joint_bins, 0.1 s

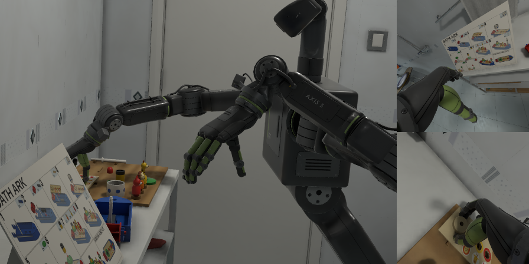R joints 76 43 -84 76 59 -52 37, 636 -253 40, 0 0 -100, 100 8 0, 47, tips 15 13 124, 24 75 125, 6 77 125, -10 40 66, -21 39 59. L joints 96 104 -60 138 86 -93 52, 296 401 268, -1 0 -100, -94 -35 0, 96, tips 15 12 123, 21 -106 124, 4 -106 125, -13 -107 122, -28 -104 102. Torso joints 412. Base. Camera 456 1646 613, -10 -97 -21, -99 8 6

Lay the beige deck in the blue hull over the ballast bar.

128 128 128 128 128 128 128 118 128 128 128 128 131 128 128 127 128 128 128 128 128 128 128 128 128 128 128 128 128 128 255 128 128 128 128 128 128 128 128 128 128 128 128 128 128 128 128 128 128 128
